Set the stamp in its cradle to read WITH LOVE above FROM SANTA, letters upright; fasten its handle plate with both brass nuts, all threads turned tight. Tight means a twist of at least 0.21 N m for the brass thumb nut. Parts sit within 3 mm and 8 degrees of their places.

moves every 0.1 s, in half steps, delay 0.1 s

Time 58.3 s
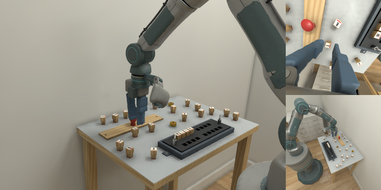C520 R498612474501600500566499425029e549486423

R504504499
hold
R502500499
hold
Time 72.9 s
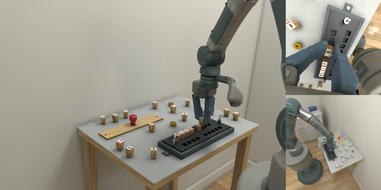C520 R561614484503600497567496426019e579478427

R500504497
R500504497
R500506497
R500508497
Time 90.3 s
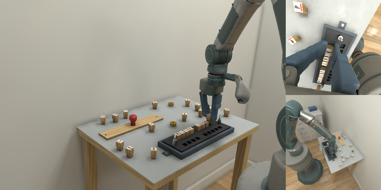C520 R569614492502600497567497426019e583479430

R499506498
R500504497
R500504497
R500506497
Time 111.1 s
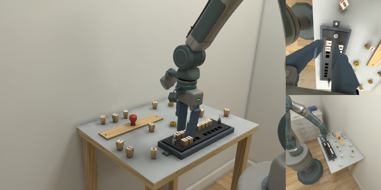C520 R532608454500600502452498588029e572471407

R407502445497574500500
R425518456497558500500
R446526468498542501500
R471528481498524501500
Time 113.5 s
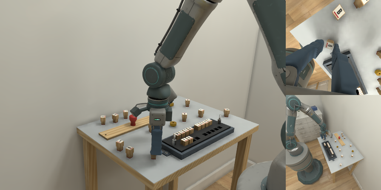C520 R512620443501600500505500600029e555477409

R500504497
R502500499
R502500499
R502498499500498500471
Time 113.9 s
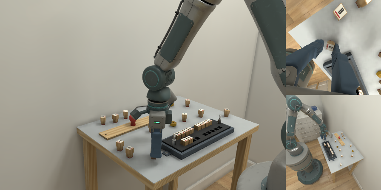C520 R512621442501600500505500600029e554478410

hold
hold
R502498499
hold
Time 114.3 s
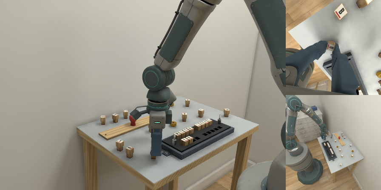C520 R512621442501600500504500600019e554478410

hold
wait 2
R502482499
R502464499
R506442501500498500500
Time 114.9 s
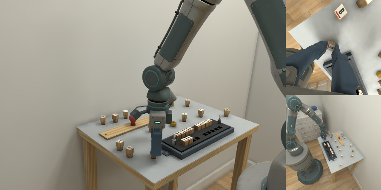C520 R512621442501600500504500600019e555478409

R515432506500492500500
R541434525501474502500
R572448544501454502500
R597468560501438502500
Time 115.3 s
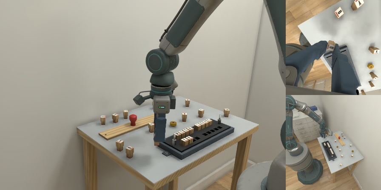C520 R516608445500600501495499600019e564472404

R608486565502430499500
R602504561504434499500
R589516553504442499500
R565530537503460498500
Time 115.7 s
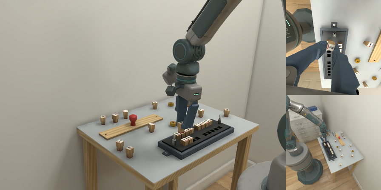C520 R536604457499600501451499587019e575470405

R538538521502476499500
R516536508502488499500
R506526501
R500514497
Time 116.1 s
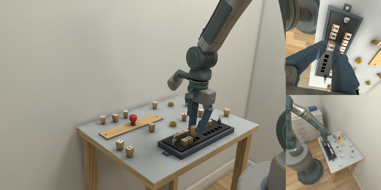C520 R545612463499600501434498575019e575472412

hold
hold
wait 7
R499498498
hold
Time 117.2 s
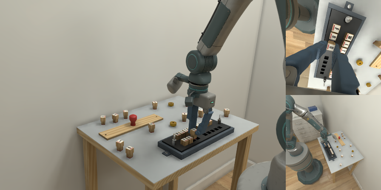C520 R545614463499600502433498575019e575472413

R500498497
hold
hold
hold
hold
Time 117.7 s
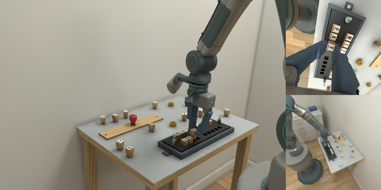C520 R545614463499600502433498575019e574472413

hold
R500502500
R500504500
R500506500
R500504497
R500506497
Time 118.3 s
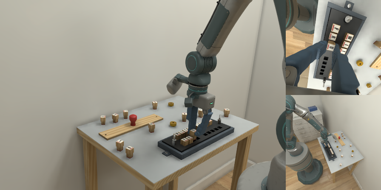C520 R545615463499600502433498575019e574473414

R500506497
R502508499
R502510499
hold
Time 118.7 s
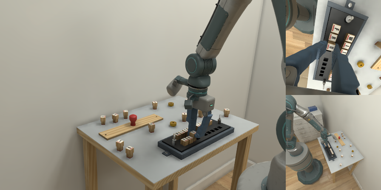C520 R545616463499600502433498575019e573474415

hold
hold
hold
R499504498
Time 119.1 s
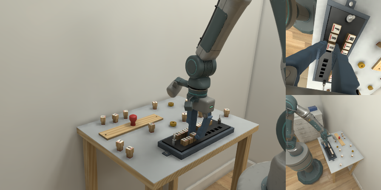C520 R545618463499600502433498575019e573474416

R499508498
R500506497
R502502499500500500510
R502500499500500500505
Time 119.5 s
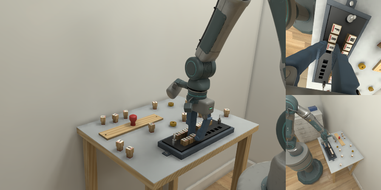C520 R545619463499600502433498575019e572475417

hold
hold
hold
hold
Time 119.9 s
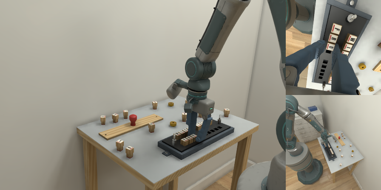C520 R545619463499600501433498575024e572475418

hold
R499494498
R499490498
R499480498
R501468502500500500505
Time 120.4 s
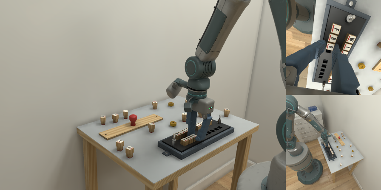C520 R545618463499600501433498575024e572474417

R511458512500494500500
R523458528500488500500
R543464555500476500500
R562474581500466500500
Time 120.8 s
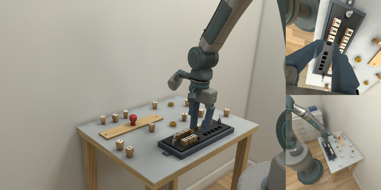C520 R548610467499600501429498570029e576472413

R574482597499460498500
R578488602500458497500
R579492603502458499500
R581496602502458499500
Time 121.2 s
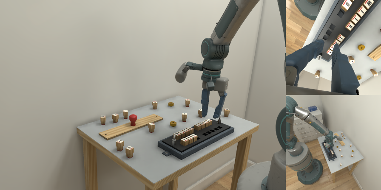C520 R563607488499600500412499547029e581475422

R581498602500456497500
R578502602500456497500
R574506597502460499500
R568510589502462499500
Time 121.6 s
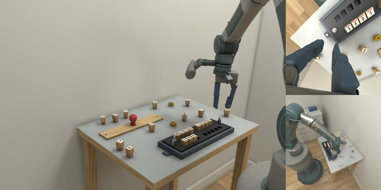C520 R580608510499600499401500517029e587482435

R556514573503468498500
R542518553503476498500
R523520528502488499500
R509518508502496499500
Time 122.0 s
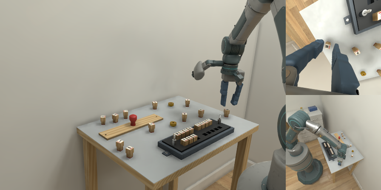C520 R590611524500600499400500496029e592490446

R500512500
hold
hold
hold
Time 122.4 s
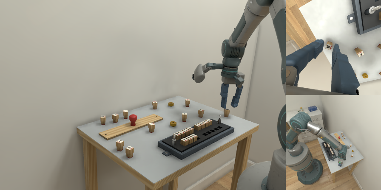C520 R591614525500600500400500496029e593492449

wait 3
R499510498
R499522498
R502530499
R503528498
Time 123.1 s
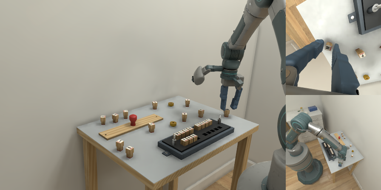C520 R591617525500600500400500496029e593493450

R505522496
R505512496
R503504498
hold
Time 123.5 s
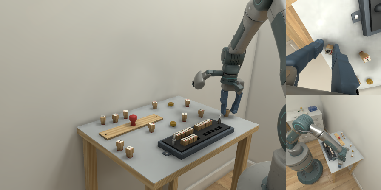C520 R592622525500600500400500496029e593495452

R500498497
R500498497500500500471
hold
hold
hold
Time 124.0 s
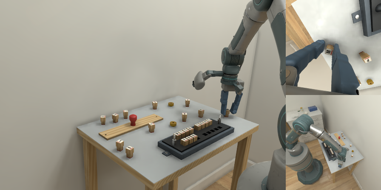C520 R592622525500600499400500496019e593496452

hold
hold
R500482497
R500466497
R499448496500498500500
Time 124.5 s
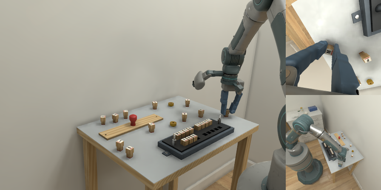C520 R592621525500600499400500496019e593495452

R494440489500492500500
R479442465500466500500
R462454439500438500500
R447466415498414501500
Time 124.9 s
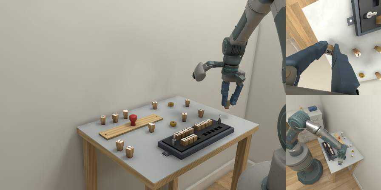C520 R590610522500600500401500485019e592489445

R440476402498402501500
R435484396498394501500
R434488394497392502500
R434492394496392501500
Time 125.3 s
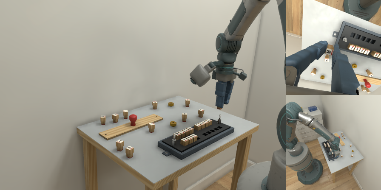C520 R578605503500600500433500426019e587479431

R436498393496392501500
R434502394497394500500
R435506396496396501500
R443510406496404501500
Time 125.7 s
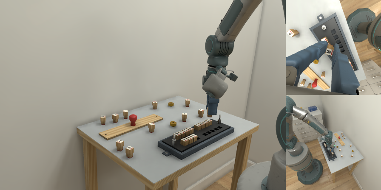C520 R564605482501600499505499400019e583473418

R452516419498418501500
R464524442498442501500
R477532462498464501500
R490532483498482501500
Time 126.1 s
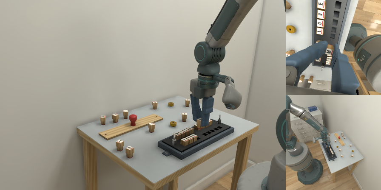C520 R554608465502600498560497420019e579471411

R498524494
R500510497
R500502497
hold
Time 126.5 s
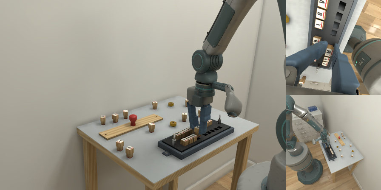C520 R553614463502600498567497425019e577472414

hold
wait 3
R500502497
R499506498
R499506498
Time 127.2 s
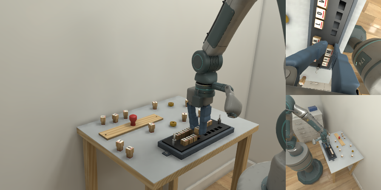C520 R553614463502600498566497425019e576472415

R499504498
R500506497
R502508499
R502508499
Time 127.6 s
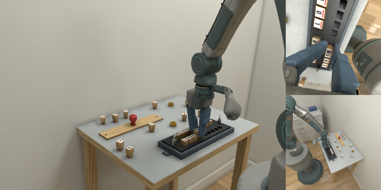C520 R552616463502600498566497425019e576473416

R500508497
R500506497
hold
hold
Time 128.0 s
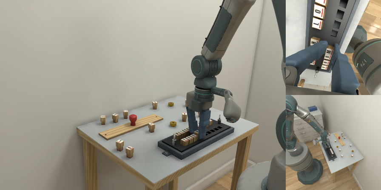C520 R552618463502600498566497425019e575474418

hold
R500502497
R500506497
hold
R502500499500500500510
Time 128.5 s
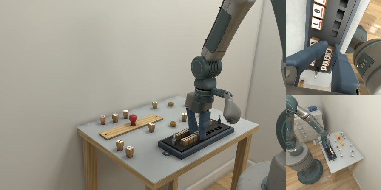C520 R552619463502600498566497425019e575474418

R502500499500500500505
hold
hold
R499498498
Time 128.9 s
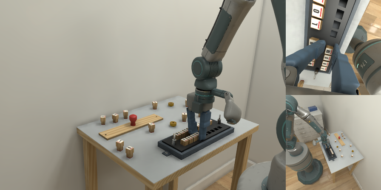C520 R553619463502600498566497425024e574475419

hold
R502492496
R502480496
R502468499500500500505
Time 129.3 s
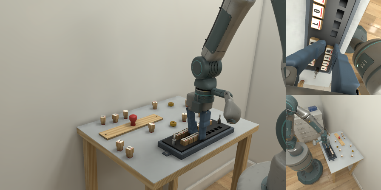C520 R553618463502600498566497425024e575474418

R500458513500504500500
R501458532500508500500
R503464568500516500500
R505474598500524500500
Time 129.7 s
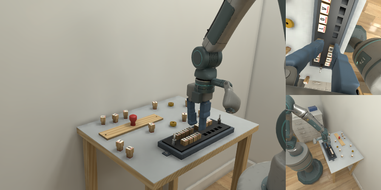C520 R553610467502600498563497423029e577472414

R507482620500528500500
R507488624503530500500
R507490627503530500500
R506492625503530500500
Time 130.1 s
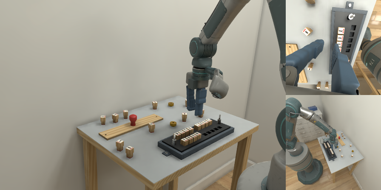C520 R554607493501600497546497411029e577478426

R507496627504532499500
R507500627504532499500
R504502626504530499500
R506504625504530502500
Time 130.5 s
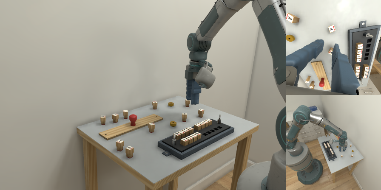C520 R555607520501600497525497403029e576489442

R505506618504528502500
R505510608504526499500
R501514589504522499500
R502518566503516500500
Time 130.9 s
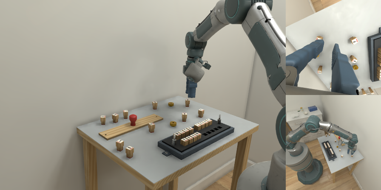C520 R556609544501600498505498400029e576505458

R502518536503508500500
R500518513
R497510500
hold
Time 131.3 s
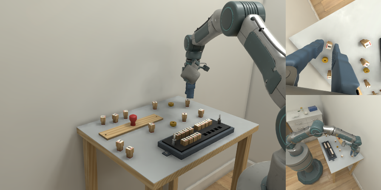C520 R556614551501600499499499400029e576515465

R500498497
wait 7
R499496496
hold
R500496497
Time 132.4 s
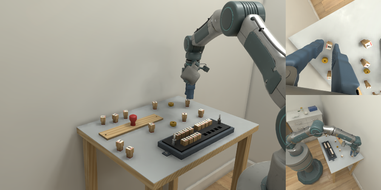C520 R556614551501600499499499400029e575515465

hold
R500498497
R500508497500502500500
R500520497
R502528499
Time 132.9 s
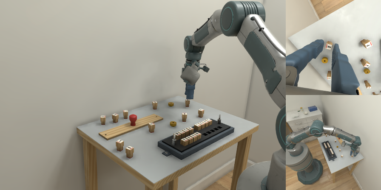C520 R556615551501600499499499400029e575515465

R500528500
R500520500
R500510500
R500504500
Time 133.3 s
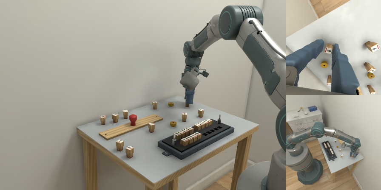C520 R556621552501600499498499400029e575518467

hold
hold
hold
R500496497500500500471
hold
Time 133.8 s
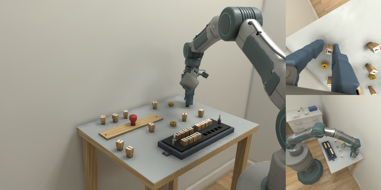C520 R556622552501600499499499400029e575519467

hold
hold
hold
hold
